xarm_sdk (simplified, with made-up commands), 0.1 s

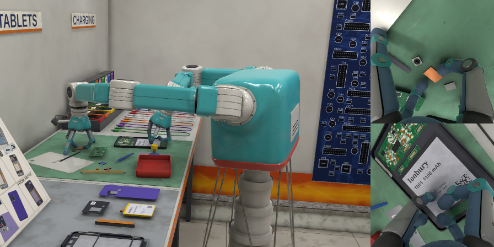R 409 53 820, 35 13 -93, -87 -31 -37, 5, tips 0 0 123, 19 0 91, 0 19 91, -19 0 91. L 623 221 807, -1 1 -100, 100 0 -1, 24, tips 0 19 112, 87 0 116, 0 -19 112, -87 0 116. Base. Camera -283 1464 1303, 35 -90 -25, -93 -38 4
right.set_servo_cartesian([408.6, 52.6, 819.8, -158.2, 0.1, -70.3])
right.set_gripper_position(36)
right.move_thumb(0.0, 0.5, 122.9)
right.move_index(19.4, 0.0, 91.2)
right.move_middle(0.0, 19.1, 91.2)
right.move_ring(-19.3, 0.0, 91.3)
left.set_servo_cartesian([623.2, 220.8, 806.8, -179.6, -0.4, 90.0])
left.set_gripper_position(164)
left.move_thumb(0.0, 19.1, 112.0)
left.move_index(86.6, 0.0, 116.0)
left.move_middle(0.0, -18.7, 111.9)
left.move_ring(-87.2, 0.0, 115.8)
base.move(0.0, 0.0, 0.0)

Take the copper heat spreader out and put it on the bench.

right.set_servo_cartesian([408.1, 50.1, 804.3, -159.4, -0.2, -70.4])
right.set_gripper_position(57)
right.move_thumb(0.0, -2.0, 124.8)
right.move_index(19.0, 0.0, 91.7)
right.move_middle(0.0, 19.7, 91.5)
right.move_ring(-19.0, 0.0, 91.8)
left.set_servo_cartesian([613.1, 217.1, 829.2, -179.4, 0.1, 90.1])
left.set_gripper_position(161)
left.move_index(81.1, 0.0, 119.0)
left.move_middle(0.0, -18.4, 111.9)
left.move_ring(-84.2, 0.0, 117.8)
